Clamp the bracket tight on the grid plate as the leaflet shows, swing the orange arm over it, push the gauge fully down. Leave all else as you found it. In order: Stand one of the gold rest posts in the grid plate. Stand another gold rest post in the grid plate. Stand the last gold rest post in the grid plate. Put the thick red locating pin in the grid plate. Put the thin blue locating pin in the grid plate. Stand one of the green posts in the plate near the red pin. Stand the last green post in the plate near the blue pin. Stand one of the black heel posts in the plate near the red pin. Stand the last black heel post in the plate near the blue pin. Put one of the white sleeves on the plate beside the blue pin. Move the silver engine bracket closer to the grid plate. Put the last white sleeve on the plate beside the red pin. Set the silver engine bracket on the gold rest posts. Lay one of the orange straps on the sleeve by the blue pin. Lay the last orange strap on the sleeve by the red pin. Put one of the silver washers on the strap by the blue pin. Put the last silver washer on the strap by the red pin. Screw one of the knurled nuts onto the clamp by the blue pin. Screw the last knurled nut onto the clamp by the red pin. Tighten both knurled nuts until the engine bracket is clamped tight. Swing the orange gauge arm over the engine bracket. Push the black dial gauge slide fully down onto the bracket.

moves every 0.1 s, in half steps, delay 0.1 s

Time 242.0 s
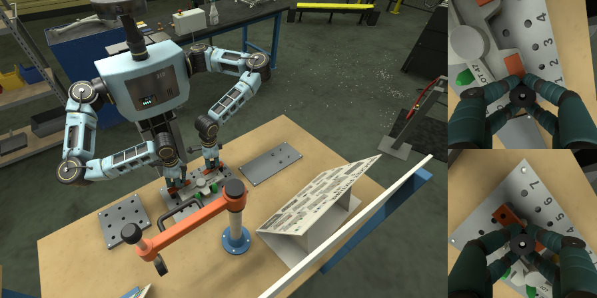C548 R440691381500600500515500599003t520492629i519511629m481510630r481490630e366647366 L474692402500600500481500598002t521508629i519489630m481492629r481510629e524612455

R496494501500634500500 L495494503500634500500i500524487m500520488r500478488
R496494501500596500500 L495494503500596500500
R496494501500552500500 L495494503500552500500
hold
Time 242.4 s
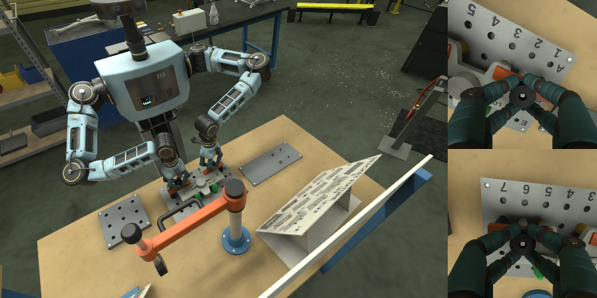C548 R440691381500600500580500560003t520492629i519511629m481510630r481491629e366652369 L474692402500600499557501582002t521508629i519489630m481491629r481510629e524612455

R497498504500490500500 L497498504500490500500
hold
hold
hold
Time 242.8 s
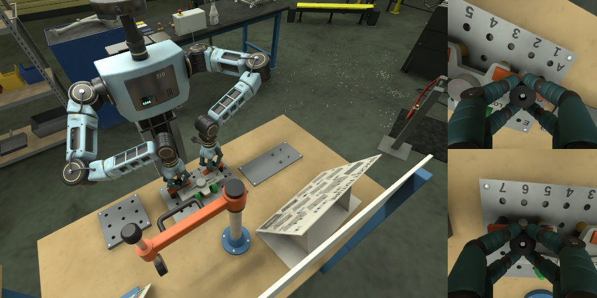C548 R440692381500600500580500560003t520492629i519511629m481510630r481491629e366652369 L474692402500600499557501582002t521508629i519489630m481491629r481510629e524612455

hold
Rt499510495i500482491m500481490r500518490 L497498504500452500500t498489495i500521489m500518490r500481490
R498498502500494500500t499499499i500494497m500494497r500505497 L497498504500406500500t498498498i500509495m500507496r500492496
R500498502500456500500t499485502i500511501m500511501r500488501 L497498504500372500500t498511502i500494500m500491501r500507501
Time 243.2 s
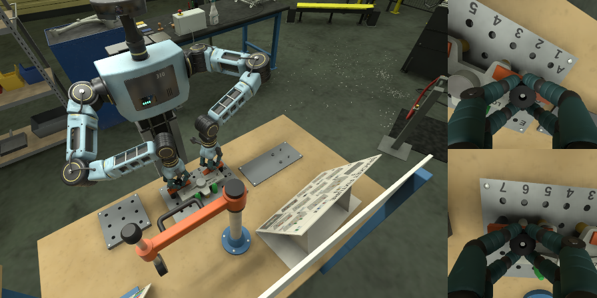C548 R440692381500600500579500561003t520492629i519511629m481510630r481491630e366652369 L474692402500600499545501589002t521508629i519489630m481491629r481510629e524612456

R502498500500414500500t499480502i500518502m500519502r500481502 L497498504500360500500t498516502i500487501m500485502r500514502e497502495
R506496501500382500500t499479502i500519502m500522502r500480502 L497498504500356500500t499516502i500486501m500484502r500515502
R510498503500368500500i500514501m500516501r500486501 L498498502500356502500t499511501i500487501m500486501r500514501
R511498508500364500500t499496500i500505500m500506500r500494500 L498500500500358502500t499503500i500494500m500495500r500506500
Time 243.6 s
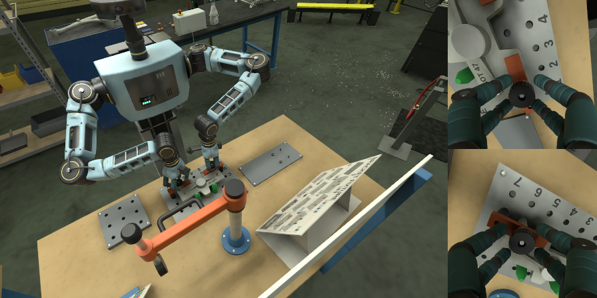C548 R441691381500600500550500587034t519474631i519524631m481524631r481476631e367649367 L474692403500600499478501597025t519522631i519480630m481480631r481520631e524612455

R510498512500364500500 L500500500500358502500i500499500m500499500r500501500
R506498515500364498500t500502500i500499500m500499500r500501500 L500500502500358500500t500498500m500502500r500498500e498502498
R502498516500364498500 L500498502500358500500
R497498520500364498500t500501500m500499500 L498498502500358500500
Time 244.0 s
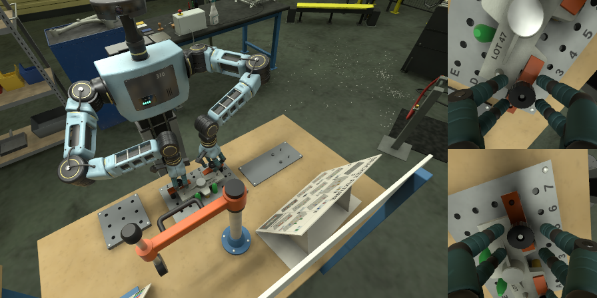C548 R443691382500600500463500593044t519470631i519530631m481530631r481470631e369645365 L474692402500600499408500540033t518525631i519475631m481475631r481525631e524614456

R493496519498372500500 L498498502500358500500
R494498515500408500500 L500500502500358502500
L500498502500358502500
L500498502500360500500e498502498
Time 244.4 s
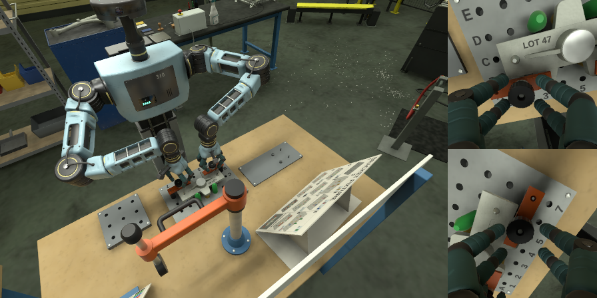C548 R442691385500600500414500550043t519471631i519529631m481530631r481471631e369643364 L474692402500600499409499459032t519524631i519475631m481476631r481524631e524615456

L499500504500360500500
L498500502500360500500
L498500502500358500500
L500498502500358500500
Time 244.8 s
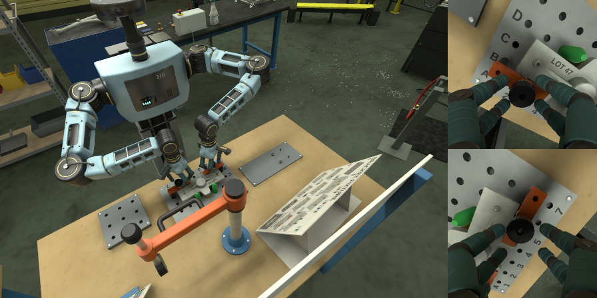C548 R442691385500600500412500547043t519471631i519529631m481530631r481471631e369642364 L474692402500600499468499405032t519524631i519475631m481476631r481524631e524615456

L500498502500358502500
L500498502500358502500e500502500
L498500502500358502500
L498500502502358500500
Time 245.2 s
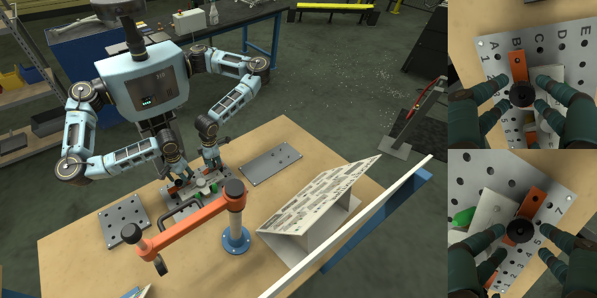C548 R442691385500600500412500547043t519471631i519529631m481530631r481471631e369642364 L474691402500600499539499408032t519524631i519475631m481476631r481524631e525617457

L498500502502358500500
L500498502500360500500
L500498502500360502500e502504502
L498498502500358502500
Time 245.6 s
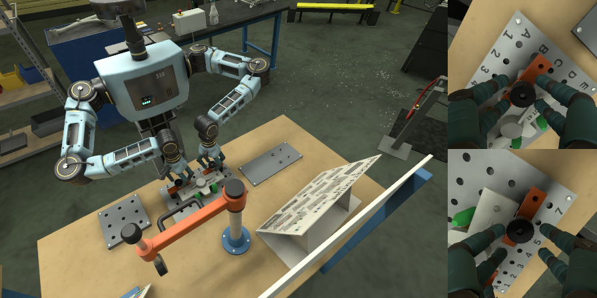C548 R442691385500600500412500547043t519471631i519529631m481530631r481471631e369642364 L474692402500600499597500477032t519524631i519475631m481476631r481524631e525618457

L498498502500366502500
L498496502500404500500
L498496502
L497496504500482500500
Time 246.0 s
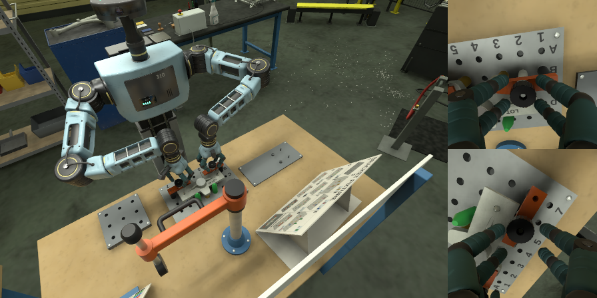C548 R442691385500600500412500547043t519471631i519529631m481530631r481471631e369642364 L474691402500600499590500545032t519524631i519475631m481476631r481524631e525618457

hold
L498498502
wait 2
Lt500488500i500511500m500511500r500488500
L500498502500510500500
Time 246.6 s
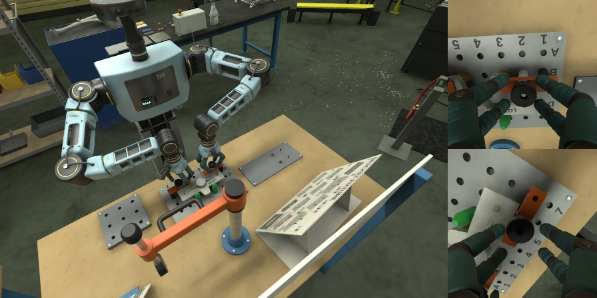C548 R442691385500600500412500547043t519471631i519529631m481530631r481471631e369642364 L474691402500600499588500548032t519524631i519475631m481476631r481524631e525618457

L500498502500548500500t500488500i500511500m500512500r500488500
L498498502500590500500i500505500m500505500r500501500
L498500502500622500500t500501499i500504500m500499500
L498500502498636498500t500494497i500507497m500508497r500489496e497492495
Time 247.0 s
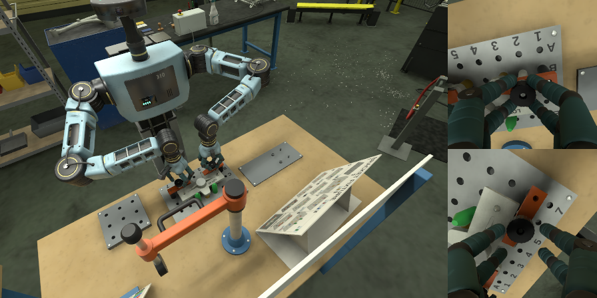C548 R442691385500600500412500547043t519471631i519529631m481530631r481471631e369642364 L474691403500600500596501527010t519512632i519486631m481486631r481516632e525618457

L498500500498642498500t499485493i500521490m500523489r500473488
L498498500498644498500t499477488i500530481m500534480r500463479
L496498499500644498500i500530481m500533479r500464478
R498498502 L496496499500642498500t499484491i500525484m500529482r500467481
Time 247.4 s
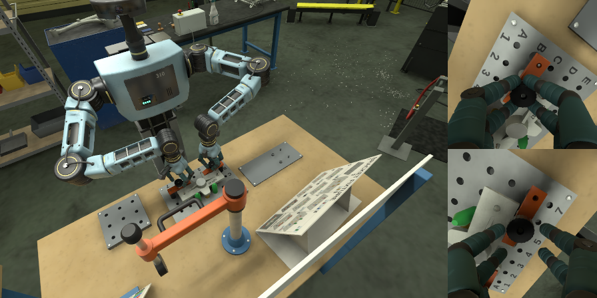C548 R442691385500600500412500547043t519471631i519529631m481530631r481471631e369642364 L474691403500600499586500449000t520507629i519491629m481488630r481514631e525617457

L494496499500642498500t499488494i500520488m500526485r500471484e497490493
L494496499500642500500t499490495i500518490m500523487r500473486
L494496499500644500500t498491495i500516491m500521488r500475487
L494496499498644498500t498492496i500515492m500520490r500476489
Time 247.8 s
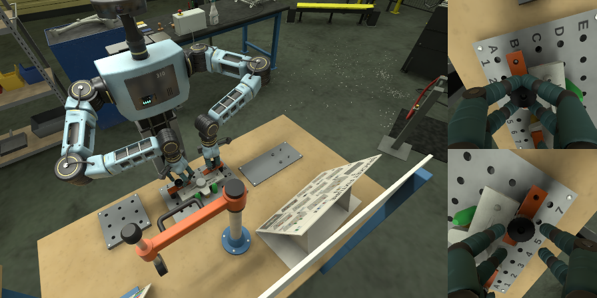C548 R442691385500600500412500547043t519471631i519529631m481530631r481471631e369641364 L474691403500600499521500402000t520505628i519493629m481489630r481514631e525616457

L492496501498644498500t498493497i500514493m500519491r500477490
L492496501498644498500i500513493m500518491r500478490e497490495
L492496501500644498500t499494497r500479490e499488496
L492496503500642498500i500512494m500517492r500480491e495490493
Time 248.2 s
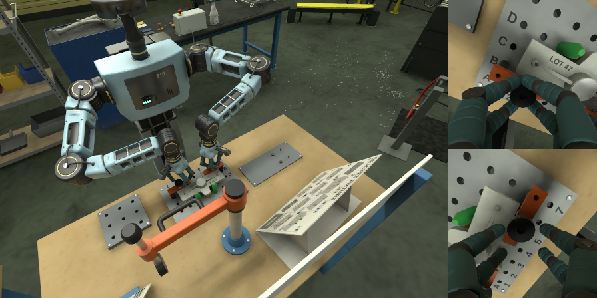C548 R442691385500600500412500547043t519471631i519529631m481530631r481471631e369642364 L474691402500600499441499419000t520505629i519492629m481488630r481514631e525615456

L493496503500642498500t499495498i500511495m500516493r500481492e497492495
L493496503500642500500t498496498i500510495m500515493r500482492
L493496505500644500500r500483492
L493496505500644500500i500510495m500515493r500483493
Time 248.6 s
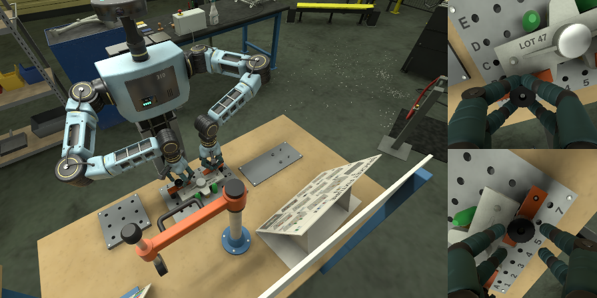C548 R442691385500600500412500547043t519471631i519529631m481530631r481471631e369642364 L474691402500600500401500489000t520505629i519491629m481487631r481514631e524614456

L495496505498644500500t499497498i500509496m500514494r500484493e500494500
L495496505498642500500
L495496505498642500500
L497496504500642500500t499496498i500510495m500515493
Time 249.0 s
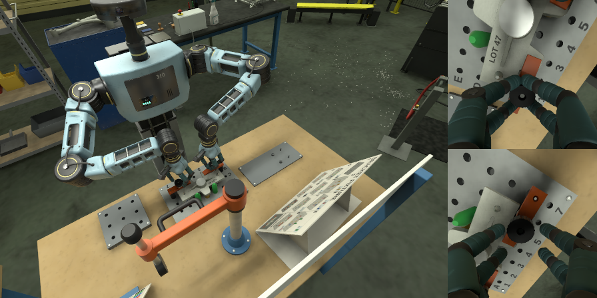C548 R442691385500600500412500547043t519471631i519529631m481530631r481471631e369642364 L474691402500600499426500567000t520505629i519491629m481487631r481513631e524613456

L497496504500644500500i500511494m500517492r500482492
L497496504500644498500t499495498i500512494e497492495
L497496504500644498500
L497496504500636500500m500517492
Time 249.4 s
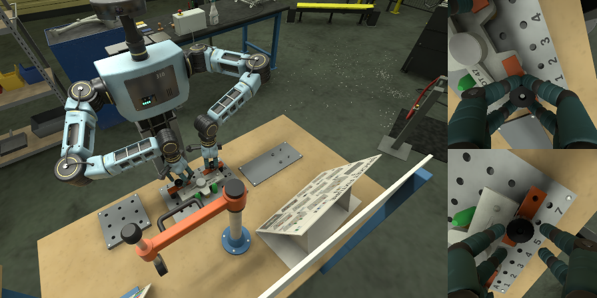C548 R442691385500600500412500547043t519471631i519529631m481530631r481471631e369642364 L474691402500600499500501600000t520505628i519491629m481487631r481513631e524613456

L498496502500596500500
L498496502500552500500
Lt499496498i500510495m500516493r500483492
hold
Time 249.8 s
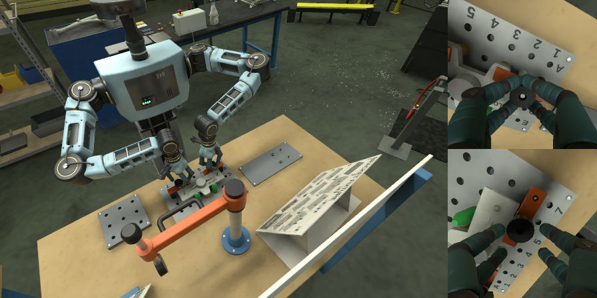C548 R442691385500600500412500547043t519471631i519529631m481530631r481471631e369642364 L474691403500600499558501582000t520505629i519491629m481487630r481514631e524612455

Li500509496m500515494r500483493
hold
hold
Lr500483493
L498494502t499497498m500514494r500484493
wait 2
L496494501500454502500t499498499i500506497m500512495r500486494
L496494501500408502500t499506501i500498500m500503498r500495497
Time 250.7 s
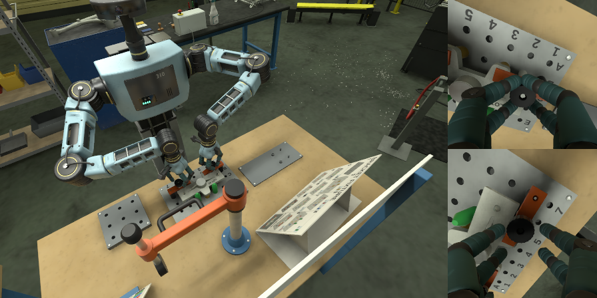C548 R442691385500600500412500547043t519471631i519529631m481530631r481471631e369642364 L474691403500600499559500581000t520506629i519491629m481487631r481514631e524612455

L498494502500372502500t499515502i500488502m500492500r500506499e502498502
L498494502500360500500t499517502i500484502m500489500r500509500
L497494504500358500500t499516502i500484502m500489500r500510500
L497498504500358500500t499508500i500491500r500508500
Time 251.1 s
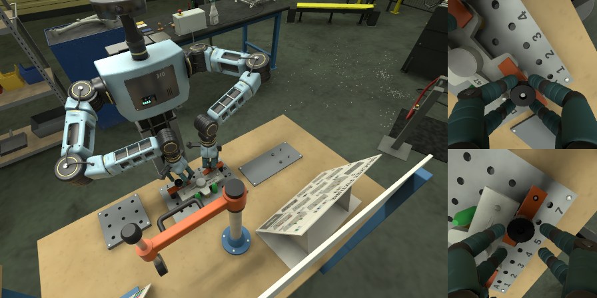C548 R442691385500600500412500547043t519471631i519529631m481530631r481471631e369642364 L474691402500600499502501600018t519518630i519484630m481482631r481518631e524612455

L500500502500358502500t500502500i500497500m500497500r500503500
L500500502500358502500t500499500e502504502
L500500502500358502500
L498498502500358500500
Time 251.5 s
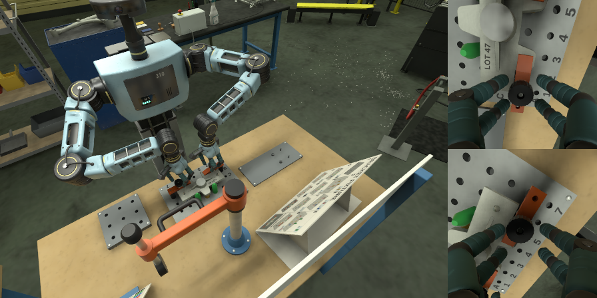C548 R442691385500600500412500547043t519471631i519529631m481530631r481471631e369642364 L473691403500600499435500576033t519525631i519475631m481475631r481525631e524613456

L498498502500358500500
L498498502500358500500e498502498
L500500502500358500500
L500500502500358500500
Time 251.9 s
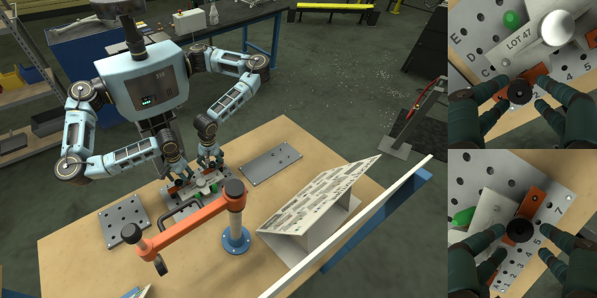C548 R442691385500600500412500547043t519471631i519529631m481530631r481471631e369642364 L473690402500600500400500492032t519524631i519476631m481475631r481524631e524614456

L500500502500358500500
L500500502500358500500
L500500502500358502500e502502502
L498498502500358502500
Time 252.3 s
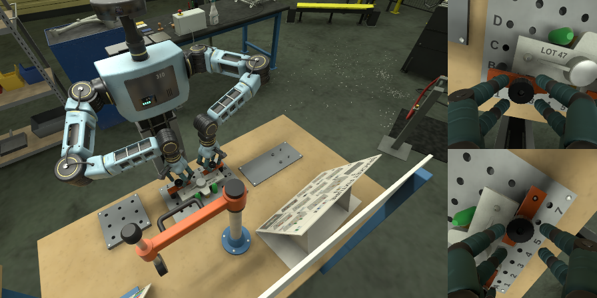C548 R442691385500600500412500547043t519471631i519529631m481530631r481471631e369642364 L473691403500600500438500421032t519524631i519476631m481475631r481524631e524615456

L498498502500358500500
L498498502500358500500
L498500502500358500500
L500500502500358500500e500504500
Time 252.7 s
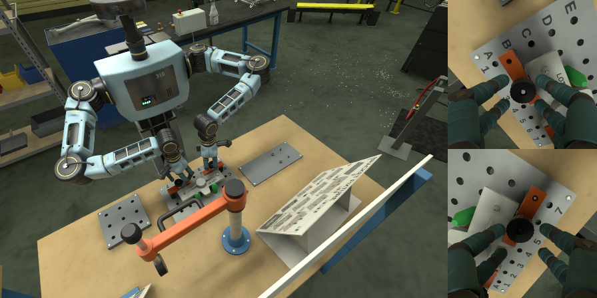C548 R442691385500600500412500547043t519471631i519529631m481530631r481471631e369642364 L473691403500600499517499401032t519524631i519476631m481475631r481524631e524615456

L500500502500358502500
L500498502500358502500
L498498502500358502500
L498498502502358500500e500504498
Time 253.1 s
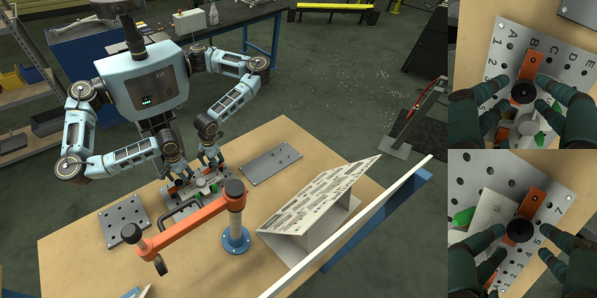C548 R442691385500600500412500547043t519471631i519529631m481530631r481471631e369642364 L473691403500600499584500446032t519524631i519476631m481475631r481524631e525616457

L498500502500356500500
L500500502500364500500
L500498502500404502500
L500498502500448502500
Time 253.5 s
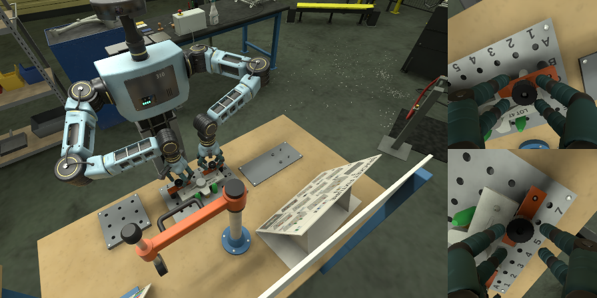C548 R442691385500600500412500547043t519471631i519529631m481530631r481471631e369642364 L473691403500600499597500526032t519524631i519476631m481475631r481524631e525617457

hold
hold
hold
hold
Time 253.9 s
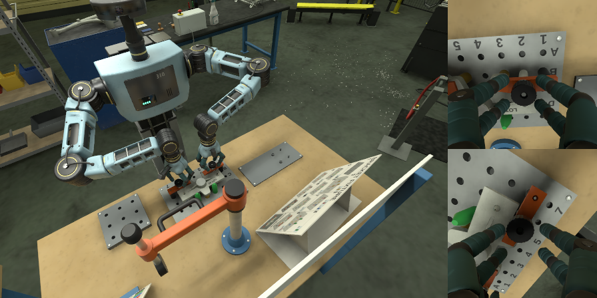C548 R442691385500600500412500547043t519471631i519529631m481530631r481471631e369642364 L473690403500600499588501547032t519524631i519476631m481475631r481524631e525618457

hold
hold
L500502502
hold
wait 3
